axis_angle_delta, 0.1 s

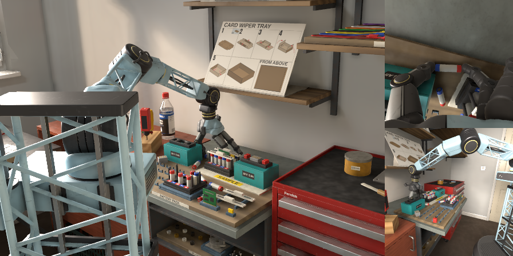R 933 -174 902, 7 -4 -100, -37 -93 1, 62, tips 0 -44 176, 30 124 157, 0 41 178, -30 125 157. Base. Camera -934 -416 1633, 94 16 -31, 16 -99 -4

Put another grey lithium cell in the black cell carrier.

position: 0.2 -0.2 0.8; rotation: -0.25 -0.77 0.59 0.4; gripper: 4.4; thumb: 0.0 1.7 -0.4; index: 0.0 -0.7 0.6; middle: 0.0 -2.6 -0.7; ring: 0.0 -0.8 0.7
